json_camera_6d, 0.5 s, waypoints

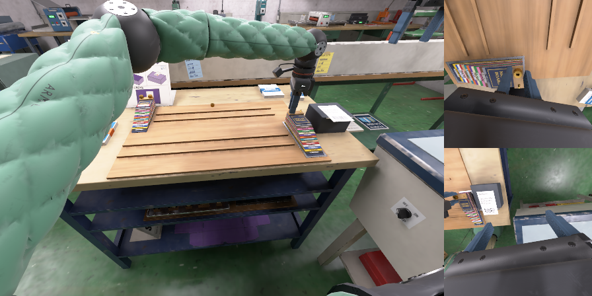R 562 -328 519, 0 76 65, 97 -16 18, 110. L 268 -152 666, 0 76 65, 20 -64 74, 25. Camera 400, -1 -76 -65
{"right": {"position": [0.562, -0.328, 0.519], "rotation": [-0.237, -0.631, 0.739, 0.972, -0.157, 0.178], "gripper": 0.110}, "left": {"position": [0.268, -0.152, 0.666], "rotation": [-0.979, -0.134, 0.155, 0.205, -0.635, 0.745], "gripper": 0.025}}

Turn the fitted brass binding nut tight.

{"right": {"position": [0.562, -0.328, 0.519], "rotation": [-0.237, -0.631, 0.739, 0.971, -0.156, 0.179], "gripper": 0.110}, "left": {"position": [0.268, -0.152, 0.665], "rotation": [-1.000, -0.013, 0.015, 0.020, -0.648, 0.761], "gripper": 0.014}}
